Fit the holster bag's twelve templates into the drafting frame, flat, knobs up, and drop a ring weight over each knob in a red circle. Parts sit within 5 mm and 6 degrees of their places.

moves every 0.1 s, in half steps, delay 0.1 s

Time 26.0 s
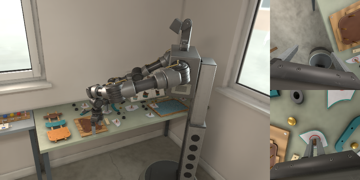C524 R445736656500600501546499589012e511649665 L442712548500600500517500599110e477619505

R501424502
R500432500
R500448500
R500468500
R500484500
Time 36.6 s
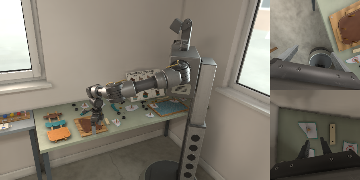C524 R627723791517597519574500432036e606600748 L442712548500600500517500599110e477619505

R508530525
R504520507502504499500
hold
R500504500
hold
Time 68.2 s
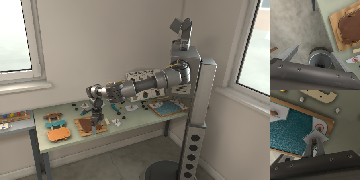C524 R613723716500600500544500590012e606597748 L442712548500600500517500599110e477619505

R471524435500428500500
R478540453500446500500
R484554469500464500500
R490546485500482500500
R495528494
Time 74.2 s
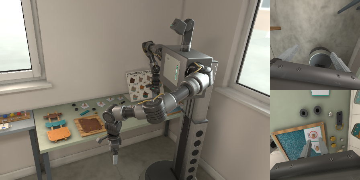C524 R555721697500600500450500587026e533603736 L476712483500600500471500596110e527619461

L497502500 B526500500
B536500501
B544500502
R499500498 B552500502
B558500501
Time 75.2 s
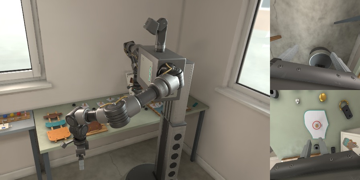C524 R508721683500600500450500587026e486603721 L429711469500600500471500596110e480619447

B568500501
B563500502
B557500502
B552500501
R503500500500500500500 B544500501
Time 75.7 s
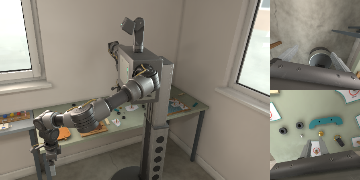C524 R474721673500600500450500586026e453603711 L397712458500600500470500595110e448619436

B534500500
B526500500
B515500500
B506500499
B500500491
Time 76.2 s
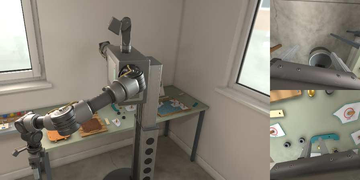C524 R457721668500600500449500586026e436603706 L381712453500600500470500595110e432619431

B499500479
L500498503 B500500466
B500500455
R500500500 L495502504 B500500445
R503500500 B500500436
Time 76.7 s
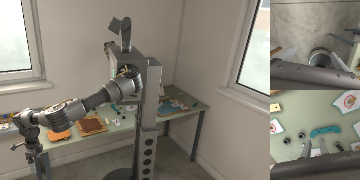C524 R468721671500600500457500590026e449603710 L372711464500600500478500598110e421619438

B500500429
L501498502 B500500424
B500500422
R500500500 B500500421
B499500423
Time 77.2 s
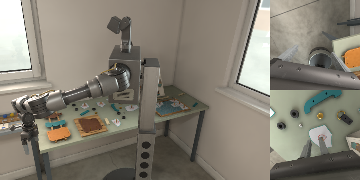C524 R498721675500600500482500598026e491603718 L352712500500600500504500600110e392619463

B499500426
B500500430
B500500438
B500500447
R497498500 B500500459
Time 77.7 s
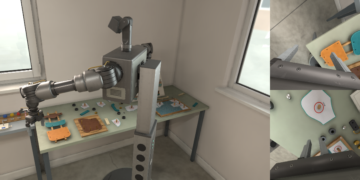C524 R529721671500600500508500600026e533603715 L342711541500600500530500595110e371619494

L499500496 B500500470
R497498500 B500500482
L500500494
R497500500
hold
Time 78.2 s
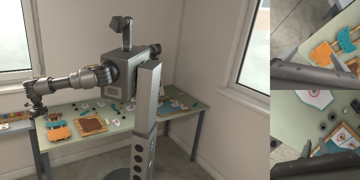C524 R540721668500600500518500598026e548603711 L341711556500600500540500592110e366619506

hold
hold
R497500503500500500510
R488500508500498500500
R469500519500496500500
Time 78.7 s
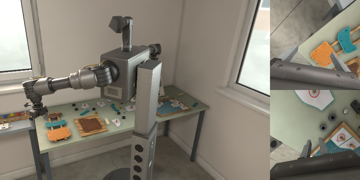C524 R539721668500600500518500598026e548603711 L341711555500600500539500592110e366619506

R445498531500494500500
R417496547500492500500
R397494561500488500500
R385494569500488500500
R381492573500488500500
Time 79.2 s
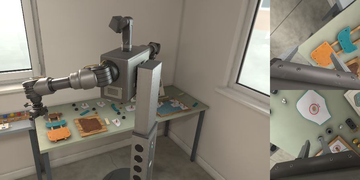C524 R524721677499600500512500599036e545600712 L341712555500600500539500592110e366619506

R379494571500486497500
R379494574500486497500
R378498573502486499500
R379502571500486500500
R378508570500486500500
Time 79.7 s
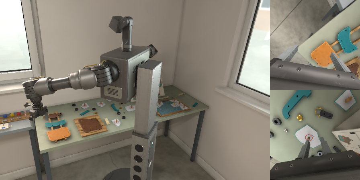C524 R494719695500600500501500600036e538610714 L341711555500600500539500592110e366619506

R378510573502486499500
R378512573502486499500e408564500
R381512570502488499500e401552498
R389514564500488500500
R405516555502490499500
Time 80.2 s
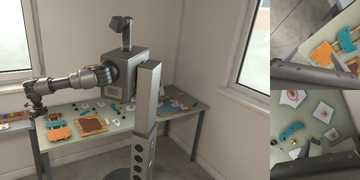C524 R464722713500600500489500599036e518625714 L341711555500600500539500592110e366619506

R430526541503492500500
R455534528503494500500
R480532514
R495522507
hold
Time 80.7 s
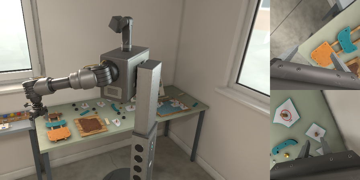C524 R448728722500600499483501599036e501633711 L341712555500600500539500592110e366619506

R503504500
hold
R500502500
hold
R500500500
hold
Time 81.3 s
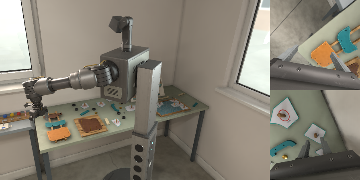C524 R448729722500600500483500599036e501634711 L341712555500600500539500592110e366619506

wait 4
R502500499
hold
hold
hold
R495510504
R491524505
R491538505
R493542504
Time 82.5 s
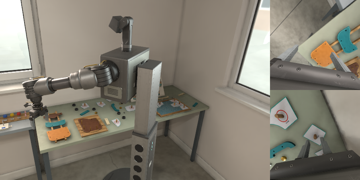C524 R447732723500600500483500599036e500635711 L341711555500600500539500592110e366619506

R497536503
R498524501
R500510500
hold
hold
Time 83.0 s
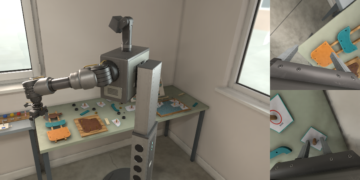C524 R446739723500600500483500599036e496639708 L341712555500600500539500592110e366619506

R500500500500500500464
hold
R500502500
hold
hold
hold
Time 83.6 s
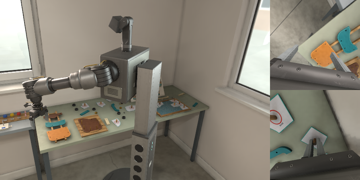C524 R446739723500600500483500599012e496639708 L341712555500600500539500592110e366619506

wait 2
R500492500
R502478499
R507452496500504500500
R519430492500510500500
R547426484500522500500
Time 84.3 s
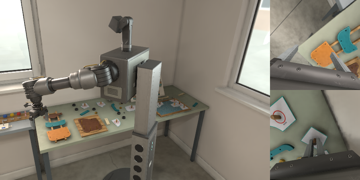C524 R447733723500600500485500599012e498636710 L341712555500600500539500592110e366619506

R576440472500536500500
R605464460498550501500
R623480453497560500500
R633488450497564500500
R636490447499566498500
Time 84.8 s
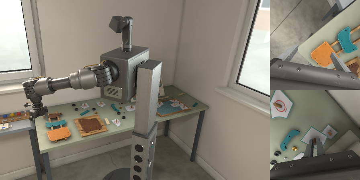C524 R469722714500600501522500598012e520625714 L341711555500600500539500592110e366619506

R638492446500568500500
R638494446498568501500
R639494444498568501500
R639496447498568501500
R639502447498568501500
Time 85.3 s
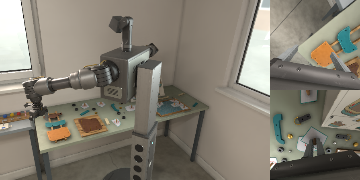C524 R502720701500600501571500570012e540605714 L341712555500600500539500592110e366619506

R637504448498568501500
R638508446499568498500
R635508448500566500500
R635510448500566500500
R634510451500566500500
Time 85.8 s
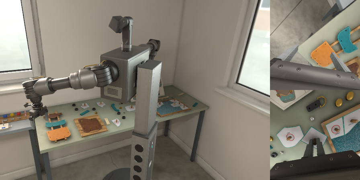C524 R536722688500600500598500519012e545593712 L341712555500600500539500592110e366619506

R621518454500560500500
R607528459501552502500
R581544468501540502500
R551552480500526500500
R523544491500512500500
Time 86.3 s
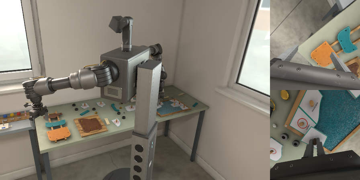C524 R562729678499600500597501475012e549604710 L341711555500600500539500592110e366619506

R510528497502504499500
R502512499
hold
hold
hold
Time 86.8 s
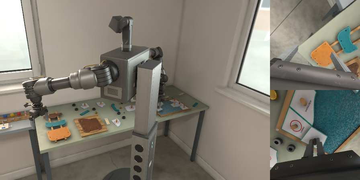C524 R564734678500600500596500472012e551611708 L341712555500600500539500592110e366619506

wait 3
R503504495
R505506490500502500500
hold
R503502497
hold
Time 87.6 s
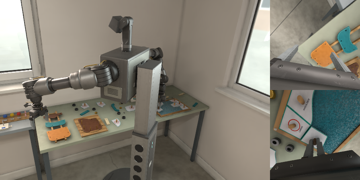C524 R565735676500600500596500471012e552612708 L341712555500600500539500592110e366619506

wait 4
R499500498
hold
R499504498
R500506500
R498508501
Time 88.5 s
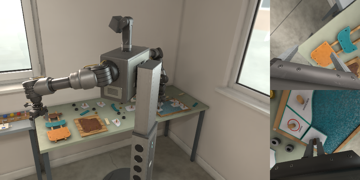C524 R565735676500600500596500471012e552612707 L341712555500600500539500592110e366619506

R496506501
R496504501
R497502500
hold
hold
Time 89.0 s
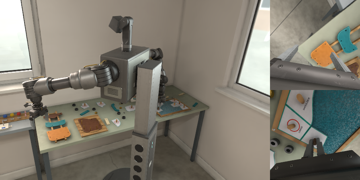C524 R565736677500600500596500471012e552613707 L341711555500600500539500592110e366619506

R497500500500500500514
hold
hold
hold
hold
hold
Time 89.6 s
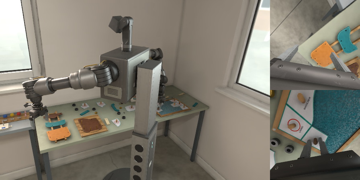C524 R564736677500600500596500471026e552613707 L341712555500600500539500592110e366619506

R500490500
R497476500500500500510
R487452500
R470436502500498500500
R436440505500496500500
R404456511500494500500
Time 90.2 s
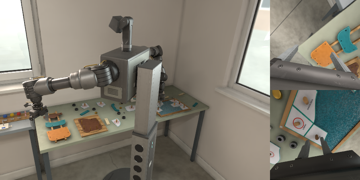C524 R562728677500600500596500472036e550606709 L341711555500600500539500592110e366619506

R378476517498494501500
R363488525498492501500
R356494528500492500500
R354492532500490500500
R355492534500492500500
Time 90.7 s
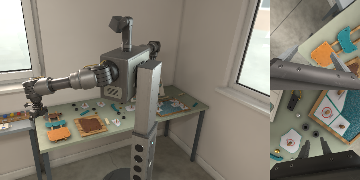C524 R532722681500600500597500477036e545597712 L341712555500600500539500592110e366619506

R357492538500492500500
R359492539499492498500
R359494539499490498500e450580506
R360496536500490497500
R357498535502490499500
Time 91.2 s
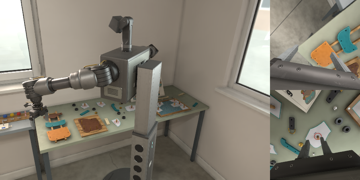C524 R497720690499600500599501484036e539610713 L341712555500600500539500592110e366619506

R356498531502492499500
R353500525500492500500
R352504518500492500500e377558495
R354506511502492499500e361528495
R352506505502490499500e352508493
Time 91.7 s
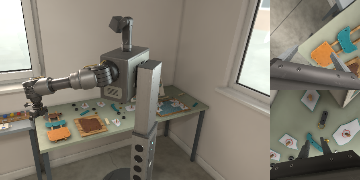C524 R461720697499600499600500491036e515629713 L341711555500600500539500592110e366619506

R351506498502490499500e352498484
R351506488501492502500e353504470
R353506478501492502500e356502457
R360506465501492502500e361498448
R365506455501492502500
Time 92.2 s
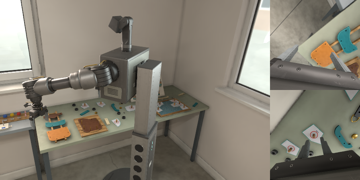C524 R424722696500600500600500499036e479630708 L341712555500600500539500592110e366619506

R375506449503492500500
R389510447502494499500
R418522457500496500500
R448534470
R477532485501498502500
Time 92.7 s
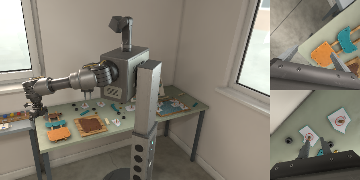C524 R395724685501600500600499505036e450631690 L341712555500600500539500592110e366619506

R492522494
hold
hold
hold
hold
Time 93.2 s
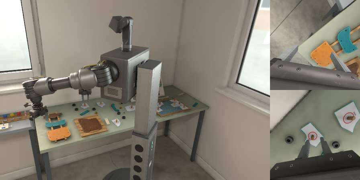C524 R392729683500600500600500506036e446633685 L341712555500600500539500592110e366619506

hold
R497508500
R494514500
R490524498
R489530499
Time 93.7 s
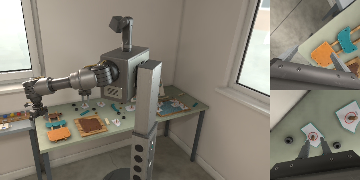C524 R391731683500600500600500506036e445634684 L341712555500600500539500592110e366619506

R493536501
R496534501
R498526501
R500518500
hold
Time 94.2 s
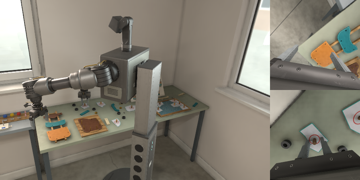C524 R390738683500600500600500506036e442638677 L341712555500600500539500592110e366619506

R500502500
hold
R500500500500500500464
hold
hold
R500500500
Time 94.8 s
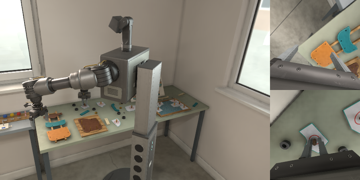C524 R390739683500600500600500506014e441638676 L341712555500600500539500592110e366619506

hold
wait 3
R500492500
R501478502
R507452502500498500500
R521432503500496500500
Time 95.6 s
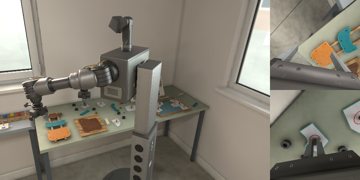C524 R390738683500600500600500506012e442637678 L341712555500600500539500592110e366619506

R549428505500490500500
R579440509499484498500
R610464512499478498500
R628484512499474498500
R644494509499470498500
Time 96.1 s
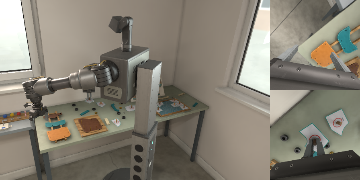C524 R403723685500600501599500516012e458631696 L341712555500600500539500592110e366619506

R646496504497470500500e620484563
R649496502499470498500
R649496499499470498500
R648496497499470498500
R648496497499470498500
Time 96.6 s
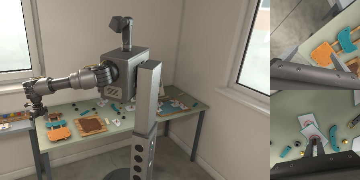C524 R439722686500600501592500540012e487628711 L341712555500600500539500592110e366619506

R646496496499470498500
R649496496499470498500
R646496496499472498500
R645496497500472500500
R643498499498470501500
